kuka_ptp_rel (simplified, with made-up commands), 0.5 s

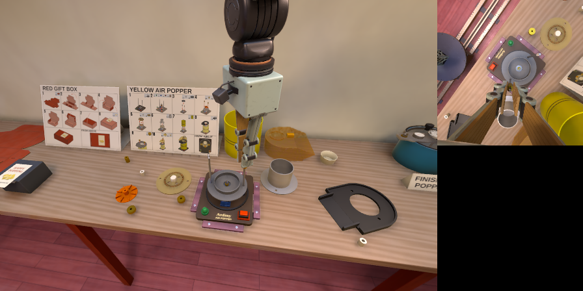R joints -31 30 113 0 38 -89, 618 347 174, -1 0 -100, 87 50 -1, 13. Torso joints 52. Base. Camera 202 349 545, 77 13 -62, 14 -99 -3

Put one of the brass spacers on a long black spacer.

PTP_REL {A1 0.01, A2 4.77, A3 2.03, A4 0.02, A5 -6.82, A6 -0.03}
GRIP(0.0)
